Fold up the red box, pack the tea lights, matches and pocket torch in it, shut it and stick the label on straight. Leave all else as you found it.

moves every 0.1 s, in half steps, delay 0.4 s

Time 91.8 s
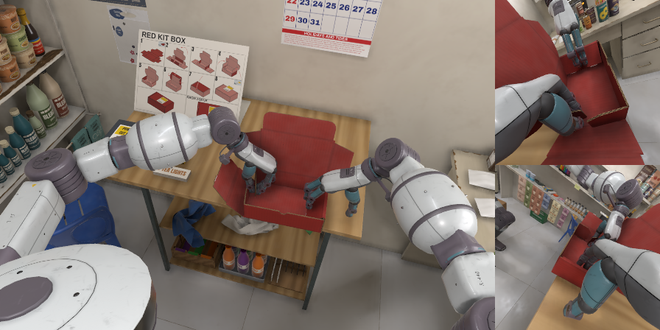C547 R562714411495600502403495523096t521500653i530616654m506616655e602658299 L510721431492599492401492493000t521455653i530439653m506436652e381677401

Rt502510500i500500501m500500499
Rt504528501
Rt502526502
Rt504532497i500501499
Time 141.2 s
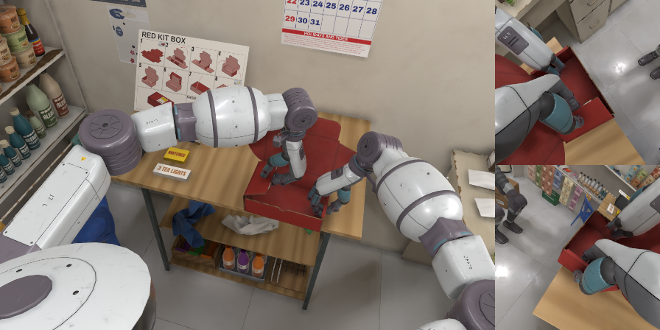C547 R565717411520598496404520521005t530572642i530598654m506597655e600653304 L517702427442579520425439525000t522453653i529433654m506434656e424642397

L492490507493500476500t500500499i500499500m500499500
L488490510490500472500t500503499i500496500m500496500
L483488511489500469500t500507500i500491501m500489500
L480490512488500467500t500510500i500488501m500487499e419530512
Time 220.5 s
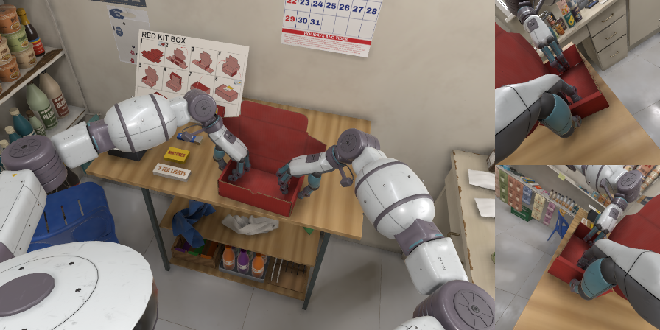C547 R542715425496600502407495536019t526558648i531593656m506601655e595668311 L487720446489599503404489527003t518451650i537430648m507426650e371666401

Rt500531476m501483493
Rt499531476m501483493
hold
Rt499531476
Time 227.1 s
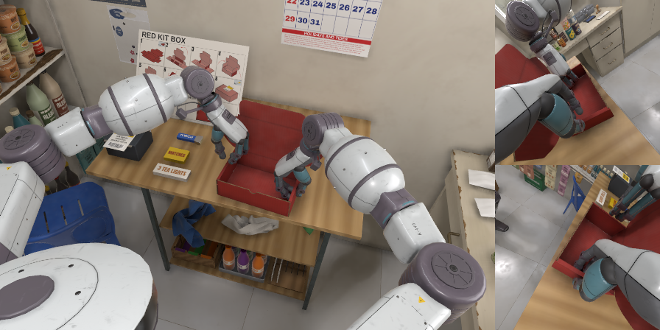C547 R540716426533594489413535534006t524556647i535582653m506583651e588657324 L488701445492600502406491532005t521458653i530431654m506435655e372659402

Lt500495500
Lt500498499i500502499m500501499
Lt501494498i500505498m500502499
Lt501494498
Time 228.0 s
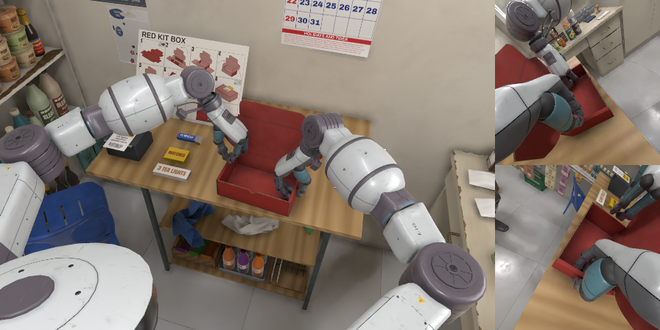C547 R540716426533594489413535534006t524556647i535582653m506583651e588657324 L488701445492600502406491532000t521451653i530436654m506437654e372659402

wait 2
L494512506
L492518507
L492522507
L498520504
L503514504
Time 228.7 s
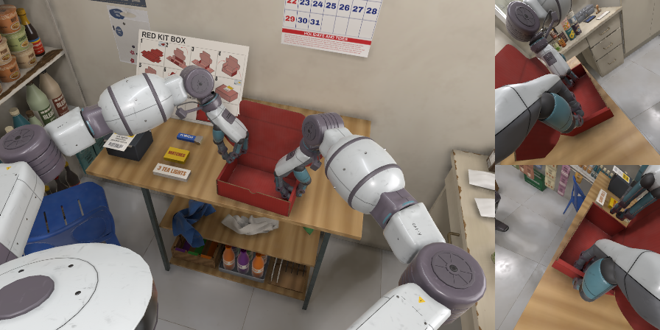C547 R540716426533594489413535534006t524556647i535582653m506583651e588657324 L487701445492600502406491532000t521451653i530436654m506437654e372659402

hold
hold
hold
L500508504t500498499i500502500
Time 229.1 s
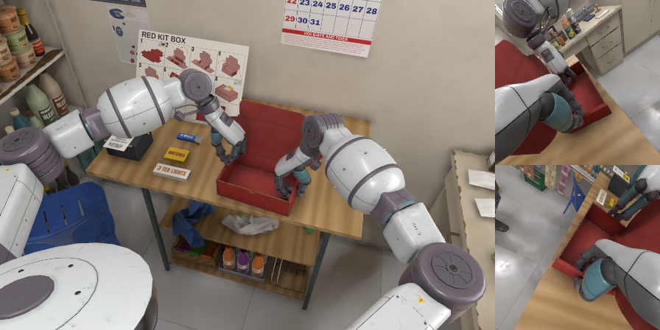C547 R540716426533594489413535534006t524556647i535582653m506583651e588657324 L486704446492600502406492532000t521451653i530436654m506437654e371661402

L500514504
L500518504m500502500
L500524504
R501524503 L500526504
L497528505
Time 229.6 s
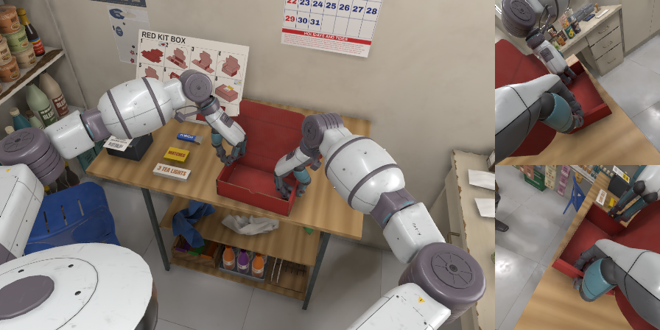C547 R540716426533594489413535534006t524556647i535582653m506583651e588657324 L486704446492600502406492532000t521451653i530437654m506437654e371661402

Rt505537475 L497530505
hold
L497532505
Lt501496499
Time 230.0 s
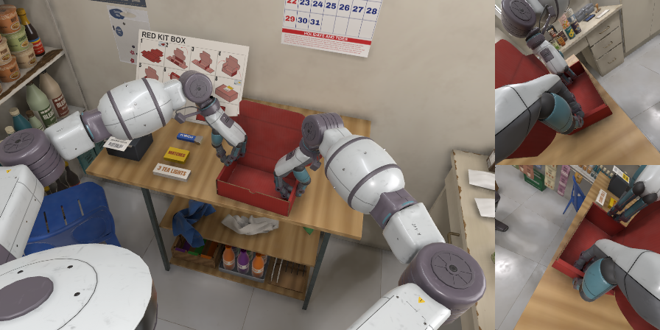C547 R540716426533594489413534534006t524556647i535582653m506583651e588658324 L487705446493600503406492532000t521453653i530439654m506440653e371661402

Rt503537475 Li500497501m500496502
hold
Lt500496499i501497501
Lt500497499
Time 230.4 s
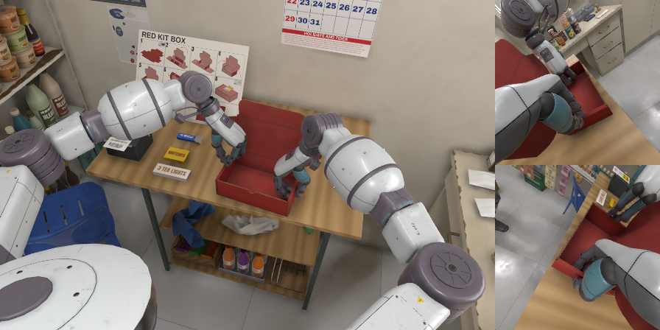C547 R539716426533594489412535534006t525556647i536582653m506583651e588658325 L486705446493600503406492532000t521453653i530440654m506441652e371662402

hold
Rt500493499i501511500m500511499 Li500497501
Rt501484501i501509499m501509498
Rt502483501i500509498m501509497
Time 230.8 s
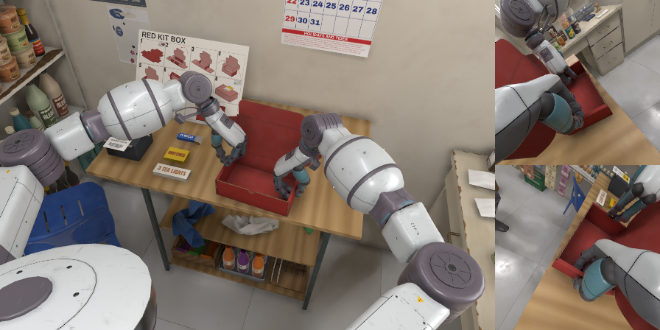C547 R539716426533594489412534534006t525556647i536582653m506583651e588658325 L486705446493600503406492532000t521453653i530439653m506441652e371662402

Rt500481502i501511499m501511499
Rt498494501i501516501m500506501 Li501496501
Rt498501501i502517502m499502503
Ri503514502m499499504
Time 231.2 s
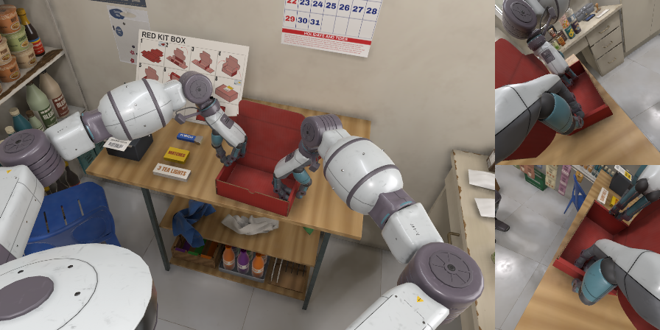C547 R540718425534593487413536533025t526544647i536587651m507592649e587658325 L487705446492600503406492532000t520454653i530440653m507441652e371662402

Rt499504500i504510502m498498504 Lt500497499
R500514504i504507502
Rt500501500i503503502m499500501
Ri502501502m500503498 Li500497502m499498503
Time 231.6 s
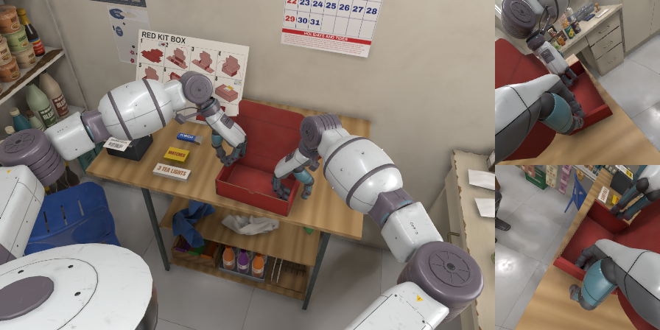C547 R540717425534593487413537534035t525539648i536594651m507596652e587658325 L487705446492600503406492532000t521453653i531439653m507441651e371662402

Ri501500502m502506496 Li500497501
Ri499501502 Lm499496502
R504504502i498504502m501500499e499490502 Lm500495502
R505482503498500499500i498508502m500498501e499482502 Lm500497502
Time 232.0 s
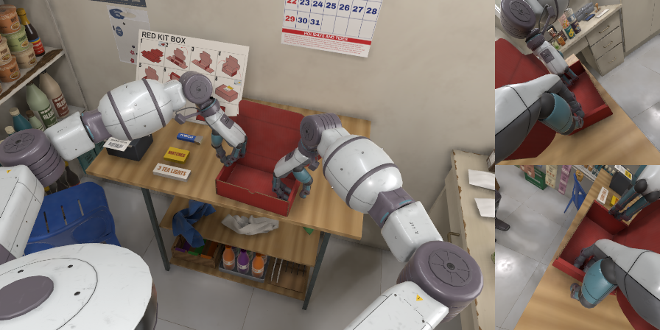C547 R539717426534593487413536534033t524541648i538592652m506595652e587658325 L486705446492600503406492532000t521453653i531439653m506441652e371662402

R506460506502502508500i498510501e507484490 Lm500497503
R508446506508504523500t499496502i498503500m499498502e519496472
R512444504513504532500t498492504i496498500m499498503e527508462
R512446504514504537500t498491504i496495500m499498503e528514456 Lm500495503
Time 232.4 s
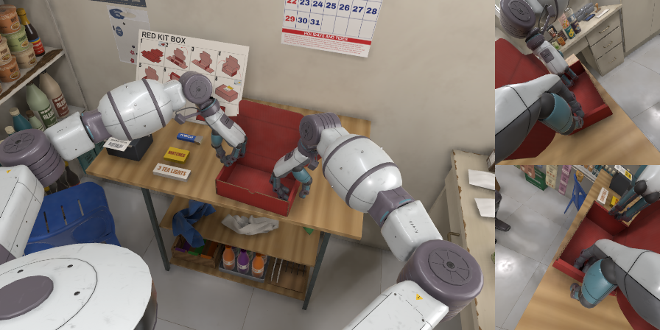C547 R540716425534593487413537533035t524541648i536595654m507598650e587656325 L486705446492600502406492532000t520453653i530439653m506442651e371662402

R509462505509502530500t498492503e520512467
R504482505505502516500i498498500m500499501 Lt501494498i500501500m499496503
R500500504 Li500503499
R500502504500500500500t500498500 Li499503500
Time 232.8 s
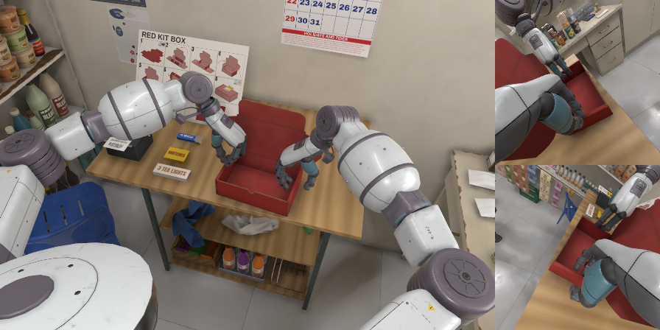C547 R540704426514599494409516538043t523533652i532596655m506596653e592657318 L487706446492600503406492532000t520453653i531437654m507443650e371662402

R501504503 Lt501494499
Lt501493499
Li500503499
R500508504
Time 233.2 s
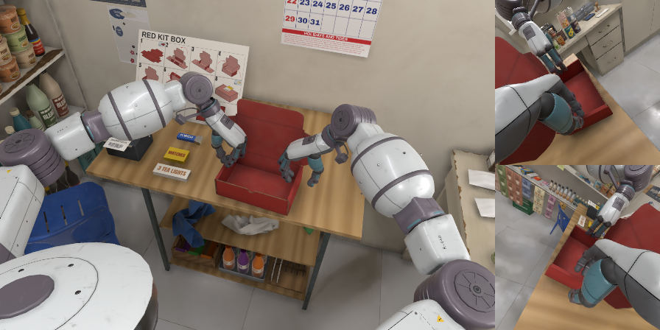C547 R541701426507600497408508539046t522529653i530595655m506595654e593657316 L486706446492600503406492532000t521453653i531437654m506444650e371662402

hold
hold
R503504504
hold
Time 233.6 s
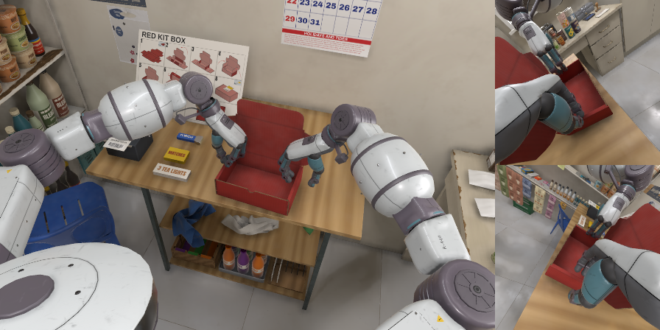C547 R541701426508600497408508539047t522527653i530594655m506595654e593657316 L487706446492600503406492532000t521453653i530437654m506444650e371662402

Ri500499500
Rt500504500i500495500m500496500
hold
Ri500495500m500496500
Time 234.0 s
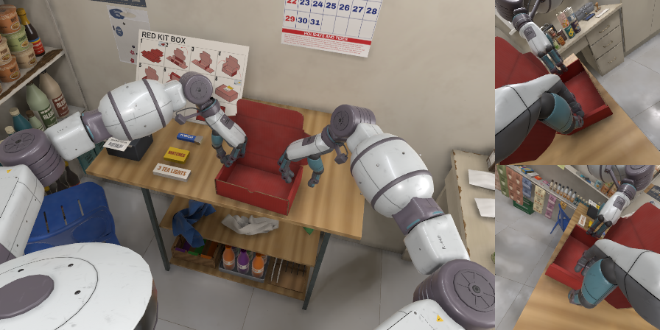C547 R541701426508600497408508539047t522527653i530594655m506595654e593658316 L487706446492600503406492532000t521453653i530437654m506444650e371662402

Rt500503500i500495500m500496500
Ri500495500m500496500
Rt499503500i500495500m500496500
Rt499503500i500495500m500496500
Rt500503500i500495500m500496500
